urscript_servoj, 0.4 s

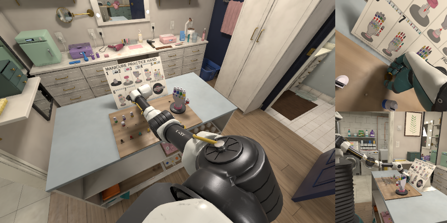R joints 49 17 36 6 -48 8, 646 -440 25, 0 0 -100, 94 -34 -1, 23, tips 15 26 125, 21 64 125, 4 64 125, -12 64 122, -28 66 109. Torso joints 375. Base. Head -48 46. Camera 55 -63 678, 45 -52 -73, -74 -67 1
servoj([0.8478, 0.2985, 0.6246, 0.1127, -0.8387, 0.1464])
rq_move(194)
set_thumb([0.015, 0.026, 0.125])
set_index([0.021, 0.064, 0.125])
set_middle([0.004, 0.064, 0.125])
set_ring([-0.012, 0.064, 0.122])
set_little([-0.028, 0.066, 0.109])
set_torso([0.375])
set_base([0.000, 0.000, 0.0000])
set_head([-0.8358, 0.7992])

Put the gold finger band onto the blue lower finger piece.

servoj([0.8454, 0.2979, 0.6192, 0.1113, -0.8312, 0.1475])
rq_move(243)
set_thumb([0.015, 0.030, 0.124])
set_index([0.021, 0.061, 0.125])
set_middle([0.004, 0.060, 0.125])
set_ring([-0.012, 0.057, 0.122])
set_little([-0.027, 0.059, 0.109])
set_base([0.000, 0.000, 0.0001])
set_head([-0.8331, 0.7992])
